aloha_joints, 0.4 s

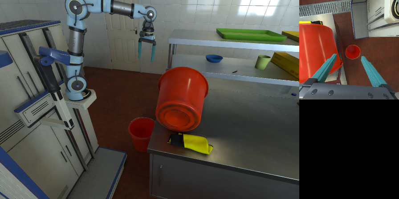R joints 43 12 -24 90 5 84 -54, 333 -531 1269, -1 9 -100, 24 97 8, 80. Torso joints 733. Camera -553 -766 1570, 81 19 -56, 23 -97 1
[0.751, 0.204, -0.427, 1.575, 0.083, 1.475, -0.945, 1.00, 0.733]

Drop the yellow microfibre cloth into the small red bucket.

[0.941, 0.343, -0.498, 1.520, 0.145, 1.408, -1.185, 1.00, 0.733]
